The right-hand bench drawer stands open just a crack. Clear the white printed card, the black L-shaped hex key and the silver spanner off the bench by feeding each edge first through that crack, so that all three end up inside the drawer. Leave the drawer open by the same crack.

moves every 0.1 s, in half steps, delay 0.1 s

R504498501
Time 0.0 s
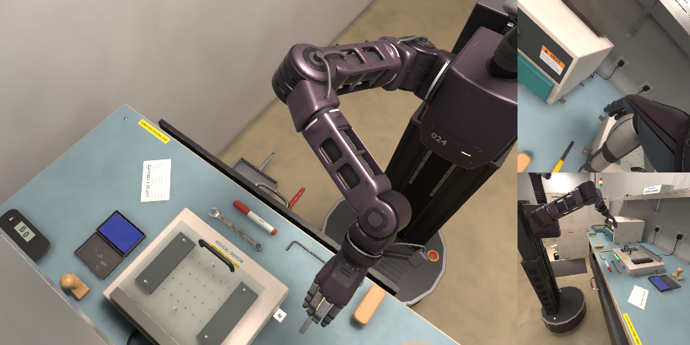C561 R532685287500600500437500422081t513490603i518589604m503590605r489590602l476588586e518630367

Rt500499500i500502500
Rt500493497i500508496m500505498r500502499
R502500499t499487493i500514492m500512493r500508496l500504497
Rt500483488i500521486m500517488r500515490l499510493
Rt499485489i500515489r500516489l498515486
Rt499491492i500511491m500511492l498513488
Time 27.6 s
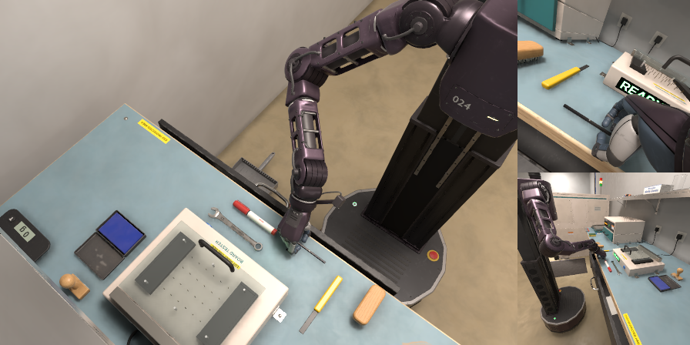C561 R522743332520597484437500422003t514528590i515549592m505536562r492534556l482533550e527685423

Ri500495500
Ri500495500
Rt500499501i500499500
Rt500504499i500498498m500500499r500500499l501500499
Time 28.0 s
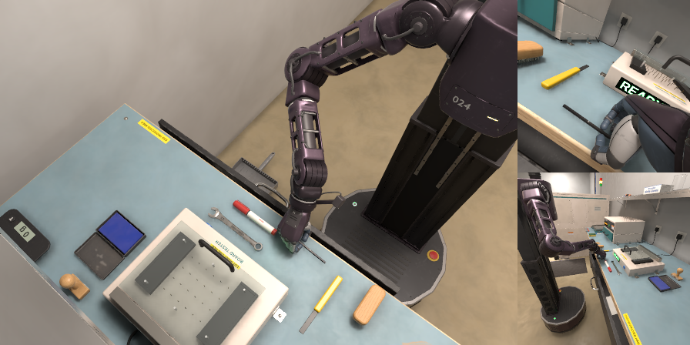C561 R522743332520597484437500422004t514524590i516545592m505536562r492534556l482533550e527685423

R502498499i500499499m500500498r500500498l501500498
R501490498m500500497r500500497
R501480498t500502500i500498500m500500497l500500498
R502472499t500504502i500498501m500500502r500500501l500500501
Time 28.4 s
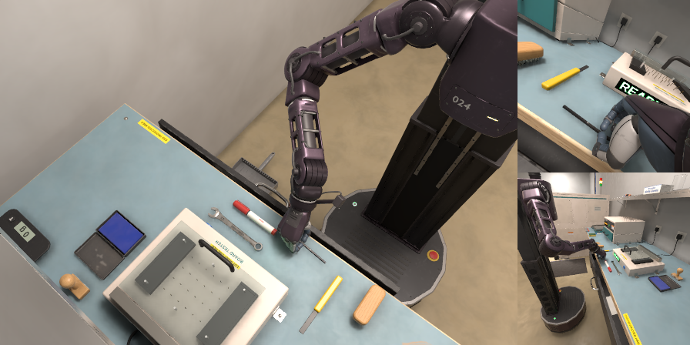C561 R522742332520597484437500422000t514528589i516544591m505536560r492534554l482533549e527685423

R502464499t500505501r500500502
R502456499t500505501
R502470499t500505500
Rt500505500
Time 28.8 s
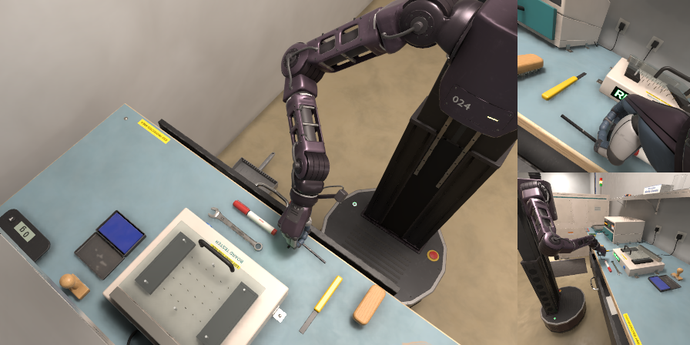C561 R522734332520597484437500422000t514533591i516543592m505536562r492533555l482533550e524682425

Rt501501499i501498499
R502500499t501502498i501497498m500500499r500500499
R506504498500504500500t501499498i500500498
R512510497500508500500t500493501i499508500m500501500r500501500
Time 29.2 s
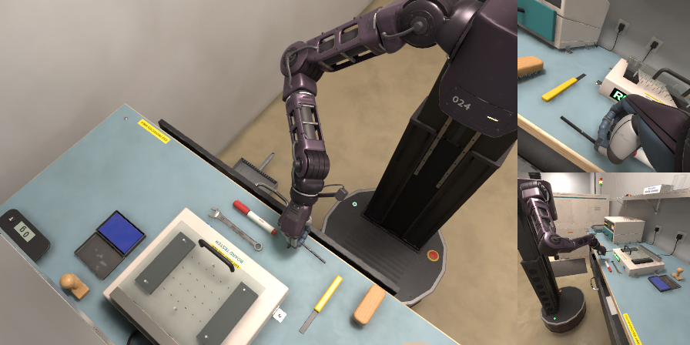C561 R522734332520597484437500422000t515533591i517542592m505536562r492533555l482533550e524682425

R513512496500510500500t500490501i499513500m500500501r500500501
R513514496500510500500i498512500
R510518497t500495500
R506522498t500498499
